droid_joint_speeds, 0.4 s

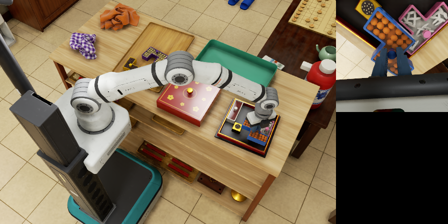R joints 61 59 62 0 59 -111, 397 -612 108, 0 0 -100, 76 -64 0, 15. Torso joints 546. Base. Camera -400 -681 1314, 46 31 -83, 53 -85 -2

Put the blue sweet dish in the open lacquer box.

[0.01, 0.07, -0.02, 0.00, -0.05, -0.01, 1.00, 0.000, 0.000, 0.000, 0.000]
